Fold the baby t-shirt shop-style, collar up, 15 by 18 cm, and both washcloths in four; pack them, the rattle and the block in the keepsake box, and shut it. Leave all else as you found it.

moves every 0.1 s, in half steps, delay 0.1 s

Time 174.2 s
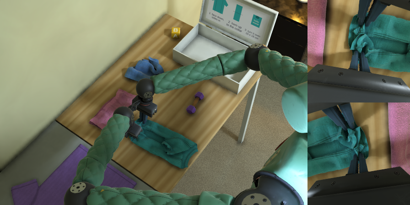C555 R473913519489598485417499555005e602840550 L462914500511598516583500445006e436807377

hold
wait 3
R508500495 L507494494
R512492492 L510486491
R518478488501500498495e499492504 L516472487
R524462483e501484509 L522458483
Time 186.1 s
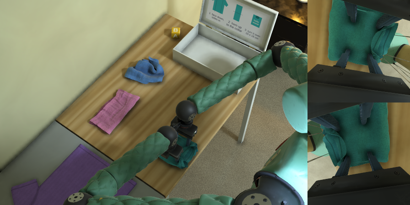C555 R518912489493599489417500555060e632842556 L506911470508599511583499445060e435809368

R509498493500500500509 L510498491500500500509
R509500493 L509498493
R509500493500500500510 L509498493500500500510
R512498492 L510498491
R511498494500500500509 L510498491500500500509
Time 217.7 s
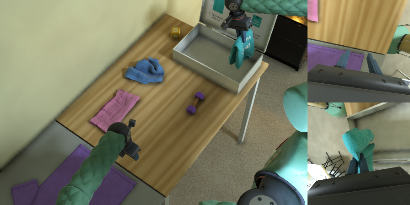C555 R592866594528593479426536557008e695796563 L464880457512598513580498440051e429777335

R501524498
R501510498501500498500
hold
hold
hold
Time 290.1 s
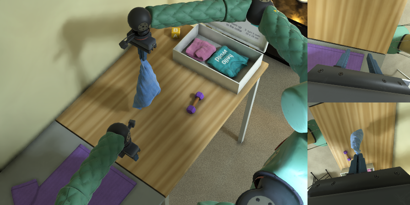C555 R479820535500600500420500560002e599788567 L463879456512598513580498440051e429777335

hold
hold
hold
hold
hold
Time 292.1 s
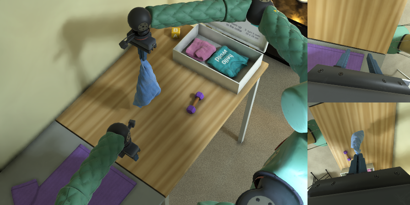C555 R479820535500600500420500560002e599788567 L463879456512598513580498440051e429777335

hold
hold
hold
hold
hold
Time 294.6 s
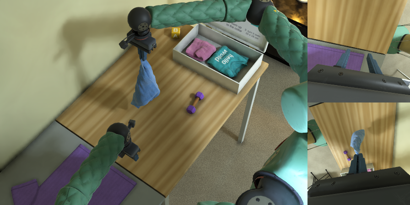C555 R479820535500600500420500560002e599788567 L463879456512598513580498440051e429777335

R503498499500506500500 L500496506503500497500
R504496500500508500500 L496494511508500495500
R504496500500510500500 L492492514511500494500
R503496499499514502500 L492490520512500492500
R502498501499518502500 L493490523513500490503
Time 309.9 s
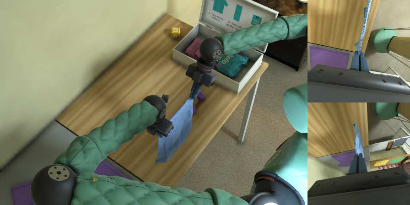C555 R525843503470586459580500440002e658810569 L492842460509599511580500440003e436731354

R431498550503502499500 L429500550e495522524
R428498552 L428498552e494522526
R428498552 L429500550e495522530
R430500552 L429500550e496524533
R430500552 L431500550e496526537
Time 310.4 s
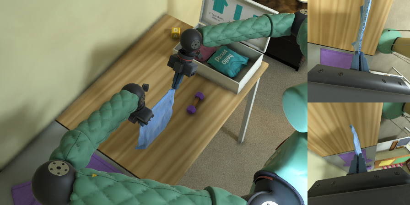C555 R506843517470586460580500440002e643811570 L473843474509599511580499440003e435734359

R432500549504500501500 L432500549e497526540
R432498549 L432500549e497526540
R435500546 L437500546501500503500e497526540
R437500546501502503500 L437500546503500503500e499526542
R439500545503502503500 L438500544e499528542
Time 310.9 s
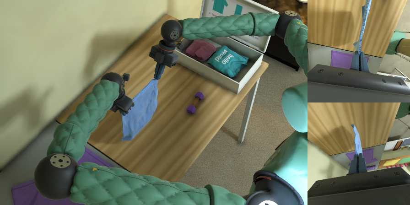C555 R488844531470587460580500440002e628812569 L455844488508599511580500440003e435738366

R439500545 L440502543503500503500e500530545
R438500544503500503500 L439502545e501530548
R438502544503500503500 L437502546503500503500e502532550
R438504544503502503500 L438506544503500503500e502536550
R438506544503502503500 L439508545e504538555
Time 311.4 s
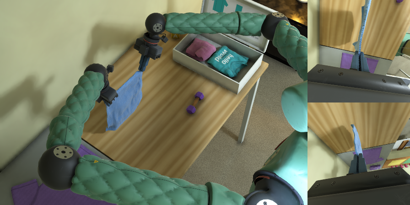C555 R471845543468587462580503440002e614812566 L439845500507599513580503440003e435743375

R446512539505500504500 L446512539503500503500
R458518531505500504500 L457516533504500506500
R470524521505502504500 L470522521504500506500
R484528513504502506500 L483528511504500506500
R498532499504500506500 L498534499504500506500e501530524
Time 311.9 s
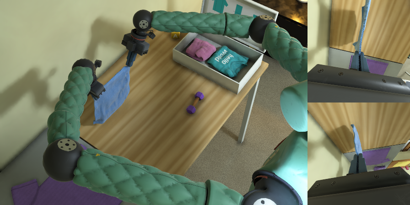C555 R459851553465587465580507440002e606813564 L426851509504599515580506440003e435750382

R513532490504500506500 L513532490504500506500e501522515
R522526483504500506500 L524526482504500506500e499518508
R530522477502500505500 L530522477504500506500e499514504
R534522474502500505500 L534522474e498512499
R534524473505500504500 L534522473503500503500e497514501
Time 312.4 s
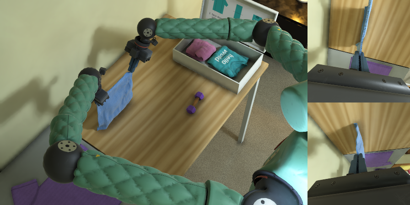C555 R464859549461586467579513440002e614818564 L431859506498598519579513440003e435749379

R536526473505500504500 L535524471505500504500
R538528470503500503500 L538528470504500506500e493530491
R538526470502500505500 L539528470e490546487
R538526470502500505500 L538528470503500503500e491544490
R540528468502500505500 L538530468505500504500e494530493
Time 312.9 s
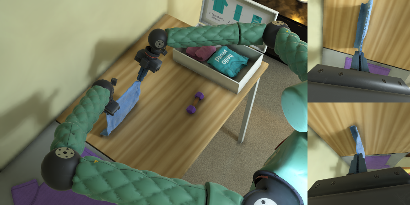C555 R473866542458585470579518441002e625822565 L441866499495598521579517441003e433753374

R539528470503500503500 L540526468504502506500e499516504
R540528468505500504500 L541528467502500505500e497520501
R539528470505500504500 L539528470503500503500e494538493
R538530470502500505500 L540530468503500503500e492554488
R538530470502500505500 L538530468505500504500e492552486
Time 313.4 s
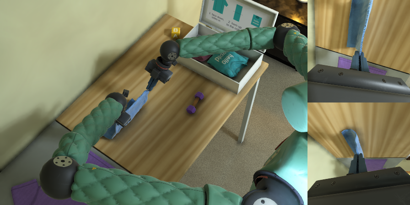C555 R484875534454585473578523441002e636826564 L451874491491597524578522441003e431759369

R538528470503500503500 L538528470504500506500
R538526468503500503500 L538528468
R539526470503500503500e526512495 L539526470503500503500
R539526470502500505500e526510495 L540526468503500503500
R540526468503500503500 L541526467503500503500
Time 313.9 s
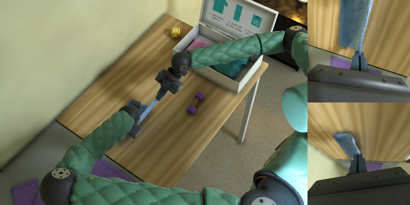C555 R493883527451584474577527442002e646829563 L461882484488595527577526442003e430765366

R543524467503500503500 L541524467503500503500
R541522467 L540522468e499526502
R540520468503500503500 L540522468501500503500e500520506
R538518470 L538518470501500503500
R532514474 L532514474501500503500
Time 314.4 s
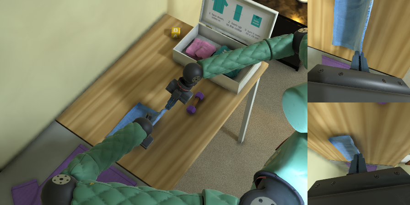C555 R504889519449583476576530442002e655831562 L471889476485595529577529443003e430770364

R523510479 L525512480
R516506487502500501500 L516506487502500501500
hold
hold
hold
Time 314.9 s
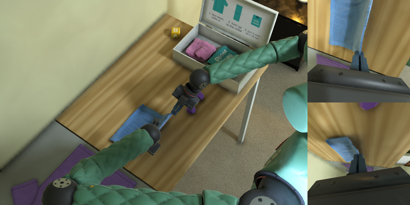C555 R509892516449583477576531443002e658832561 L476891472485594530576530443003e430773363

hold
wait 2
R496496499499500497500 L496496499498500499500
R490496503496500494500 L490496503495500496500
R480494512492500488500 L481498510489500489500
R472494517489500483500e466502504 L475498514485500483500e502498516
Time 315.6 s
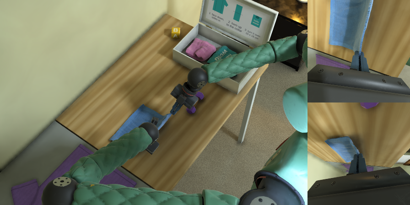C555 R506892517453584474577525442002e654832561 L474891473488596526577525442003e430771365

R469496520487500478500e431496505 L470496516484500481500e502518507
R466496517488500476500e424494507 L468498515484500481500
R462494520487500478500e419498503 L465498518485500479500
R462496522485502477500 L463496522485500479500
R463500524485502477500 L463500522483500478500
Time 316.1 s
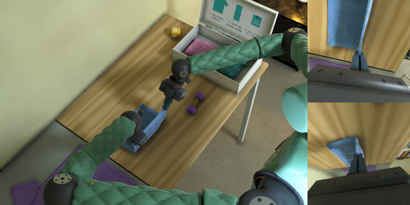C555 R497891523470588463580502440002e639830563 L465892479506599511580502440003e430773368

R463502522485500477500 L463502522483500478500
R462504522487500478500 L464506520485500479500
R462506522487500478500 L464506520486500480500
R463512522487500478500 L464512520486500480500e512542547
R465516523489500479500 L467518519486500482500
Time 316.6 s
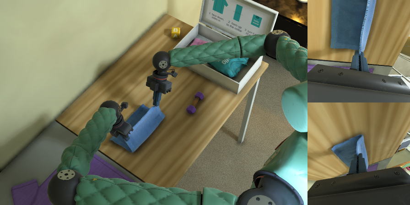C555 R487894529488587452578478441002e620831560 L455894485525597497578478441003e432780375

R466520521491498479500 L469522518486500482500
R469526518491498479500 L471526519486500482500
R469526518489500479500 L469526518486500482500
R469528518486500480500 L472528517486500482500
R472530517486500480500 L473532515486500482500
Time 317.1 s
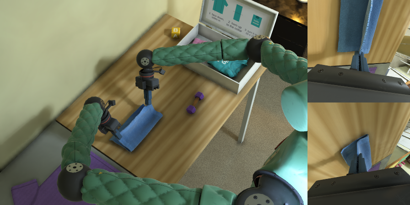C555 R478901535505581442572457446002e600833553 L446901491542589484572457445003e436792387

R477532515488500482500 L475532514486500482500e537562577
R482530512489500485500 L482530512489500485500e537558575
R487528510492500488500 L487526510491500490500
R491518507497500492500 L492518505494500493500
R497510503498500495500 L497512501495500496500
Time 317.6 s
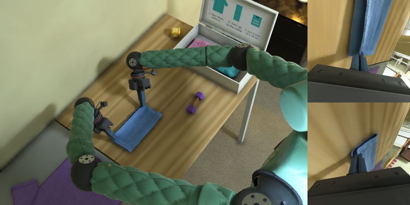C555 R473909539514574435566444450002e586835546 L441910494553582476566443450003e442802398

R500502500 L499504502
hold
hold
hold
R501498498
R501498498500500500512 L501496496500500500512
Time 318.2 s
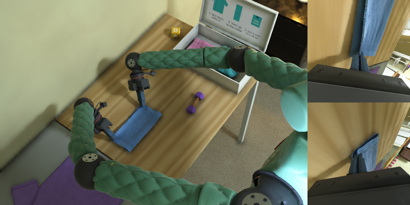C555 R472910539515574434565443451002e584835545 L441910495553581475565442451003e443803400

R500496500 L501496498
R500494500500500500512 L498494499500500500514
R500494500
R499496502 L497494501
R496496505 L495496502
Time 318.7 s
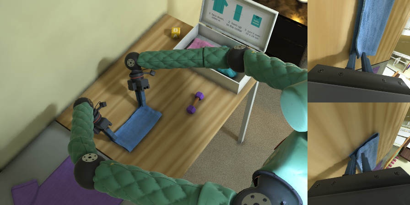C555 R472910539515574434565442451016e583835544 L441910495553581475565442451017e443803400

R492494505 L493496506
R489496506 L491496507
R489496506 L488496508
R488496508 L488496508
R487494510501500503500 L487494510
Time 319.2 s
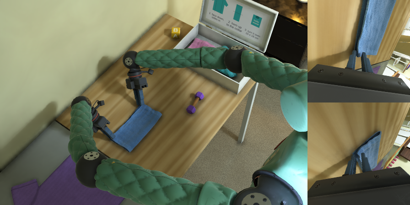C555 R469909541515574434565442451016e579834542 L438910497553581475565442451017e444805403

R485492511503500503500 L485492511501500503500
R485490511503500503500 L483490511503500503500
R481484510503500503500e443480471 L482486512505500504500e523510541
R483480511505498504510e447478475 L483482511504500506508
R487466506512490507500e464474488 L484470507508500512500
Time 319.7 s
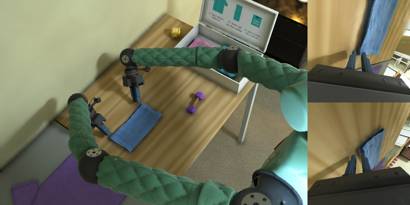C555 R464908545514575436567445450016e574830541 L433908500552583477566445450017e445803406

R495456496519482512518e483474504 L487460499511500515514
R497446490523476513500 L488450493515498517500
R498454489525474514508 L492452488517498517506
R496468488523474513500 L491456486515500517500
R495476485520472514505 L492458486513500516504
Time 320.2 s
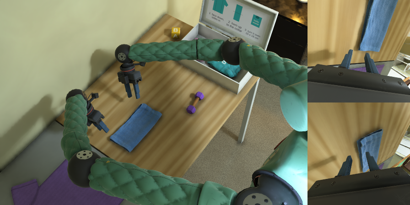C555 R462897544515587453581462455042e578823548 L430898500540591488573461445037e438791393

R496486483516470515500 L495462481510500513500e489476479
R500490483512470513506 L498462473510500508504e489474474
R502492477512468513500 L502464467508500507500e489480468
R504490474511468515505 L507464460508498507504
R505490470509468514500 L513464456508498507500
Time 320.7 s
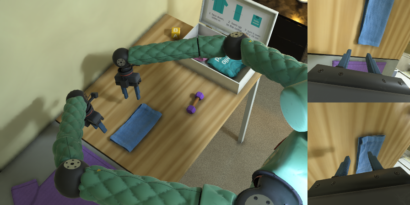C555 R461895539514594470594478475058e580819550 L429889493530595496577473442049e433781379

R508494469509468514506 L513464451508500507503
R506494468511468515500 L515468450508500507500
R508494469512470513505e496496500 L517470451508500507504e492482454
R509496467512468513500e496494500 L518474447507500509500
R509496467512468513506 L520474448507500509504
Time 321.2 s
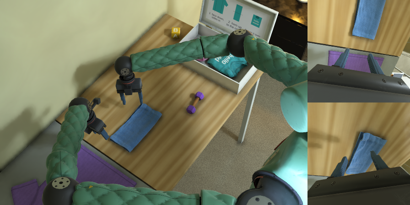C555 R463894531509598483600492502069e584818553 L432881480523597504579483440056e429772361

R507494471511468515500 L521476452506500507500
R507496471509468514504 L521478452506500507504
R506500474507466509500 L521484457504500506500
R504502474505464504503 L520484460503500503504
R503504475504464501500 L522484461503500503500e500496472
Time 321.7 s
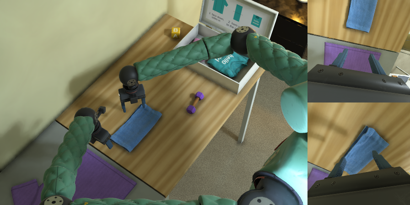C555 R464894523502600493595501532082e585817554 L437876468517598509579492440068e429769346

R503506475504464501505 L522486461503500503504e501492475
R506510474504464501500 L524486460503500503500
R506514474504464501503e479506488 L527488459503500503504
R505512476503464503500e481502488 L527486459502500505500
R504514474503464503503e479502488 L529488460502500505503
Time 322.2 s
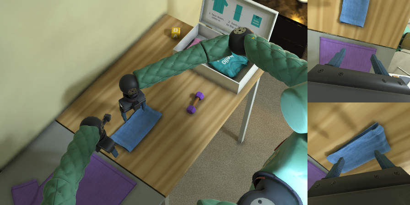C555 R464897516502600497579500561090e583816553 L442873458514598513580497440076e430765334

R505516476504468501500 L525490463
R504514480504472501500 L523492468501500503500
R503510486504480501500 L517496479
R504506491502488501500 L511496487
L507498494500500500500
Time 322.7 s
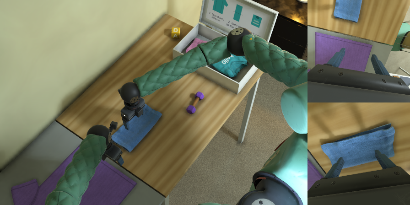C555 R464901511500600501561499579093e581817552 L447872450511598514580500440079e431765327

L505496498
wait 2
L503498499
hold
R504496501 L504498501
R505496504
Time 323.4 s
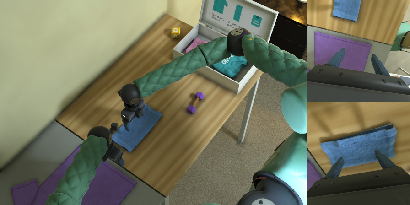C555 R464901511500600501560499580093e581817552 L447872449511598514580500440079e431765326

hold
hold
L504496500
hold
R504500500
R507512498499498502500
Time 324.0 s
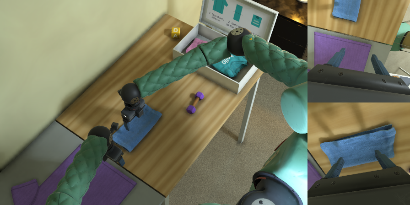C555 R465901511500600501561499580093e581817552 L448872449511598514580500440079e431765327

R510526497
R510540495500498500500
R506542496500498500500
R503536497500498500500
R504526500
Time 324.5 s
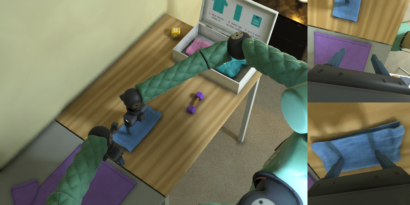C555 R466911510500600500559500581093e582822550 L448872449511598514580500440079e431765327

R504516501e487508489
R504510501
hold
hold
R504506501500500500494
